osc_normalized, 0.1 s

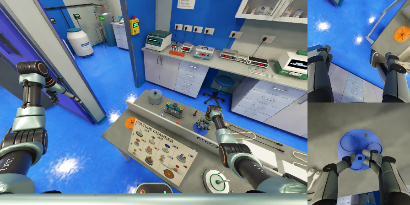R 551 -401 28, 0 1 -100, 70 71 1, 12, tips 0 -15 145, 12 15 146, -12 15 146. L 564 533 335, 9 3 -100, 0 -100 -3, 126, tips 0 75 145, 12 -74 147, -12 -74 147. Base. Head 0 48. Camera 134 0 808, 67 0 -75, 0 -100 0

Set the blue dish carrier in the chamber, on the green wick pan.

[-0.003, -0.003, 0.053, -0.007, 0.001, 0.000, 0.99, 0.000, 0.000, 0.000, 0.000, 0.000, 0.000, 0.000, 0.000, 0.000, 0.000, 0.000, 0.000, 0.000, 0.000, 0.000, -1.00, 0.000, 0.000, 0.000, 0.000, 0.000, 0.000, 0.000, 0.000, 0.000, 0.000, 0.000, 0.000, 0.000, 0.000]
